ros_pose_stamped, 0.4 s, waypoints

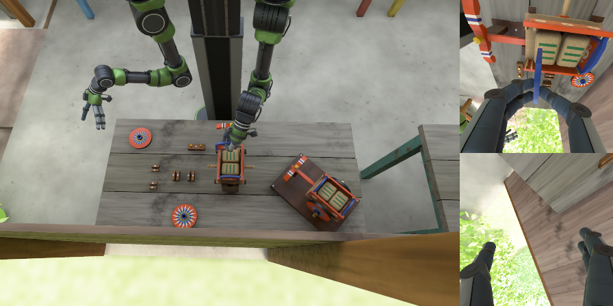R 333 -577 202, 78 -20 -59, 46 83 32, 126, tips 0 -75 146, 12 74 147, -12 74 147. L 452 63 269, 1 -39 -92, 100 2 0, 3, tips 0 11 145, 12 -10 147, -12 -9 147. Base. Camera 882 108 1302, -35 -3 -94, -3 100 -2
right_pose: {position: {x: 0.3334, y: -0.5771, z: 0.2025}, orientation: {x: 0.290, y: 0.842, z: 0.036, w: 0.453}}
right_gripper: {position: 0.1261}
right_thumb: {thumb_x: 0.0000, thumb_y: -0.0748, thumb_z: 0.1458}
right_index: {index_x: 0.0115, index_y: 0.0741, index_z: 0.1465}
right_middle: {middle_x: -0.0115, middle_y: 0.0739, middle_z: 0.1467}
left_pose: {position: {x: 0.4519, y: 0.0633, z: 0.2693}, orientation: {x: 0.684, y: 0.702, z: -0.140, w: 0.141}}
left_gripper: {position: 0.0029}
left_thumb: {thumb_x: 0.0000, thumb_y: 0.0106, thumb_z: 0.1449}
left_index: {index_x: 0.0115, index_y: -0.0097, index_z: 0.1466}
left_middle: {middle_x: -0.0115, middle_y: -0.0091, middle_z: 0.1467}
base: {forward: 0.0000, left: 0.0000, turn_left: 0.000}

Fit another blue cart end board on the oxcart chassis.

right_pose: {position: {x: 0.3332, y: -0.5769, z: 0.2027}, orientation: {x: 0.290, y: 0.842, z: 0.035, w: 0.453}}
right_index: {index_x: 0.0115, index_y: 0.0742, index_z: 0.1464}
right_middle: {middle_x: -0.0115, middle_y: 0.0736, middle_z: 0.1467}
left_pose: {position: {x: 0.4292, y: 0.0837, z: 0.2447}, orientation: {x: 0.693, y: 0.695, z: -0.134, w: 0.136}}
left_gripper: {position: 0.0000}
left_thumb: {thumb_x: 0.0000, thumb_y: -0.0006, thumb_z: 0.1401}
left_index: {index_x: 0.0115, index_y: 0.0000, index_z: 0.1428}
left_middle: {middle_x: -0.0115, middle_y: 0.0010, middle_z: 0.1425}
base: {forward: -0.0001, left: -0.0002, turn_left: 0.000}
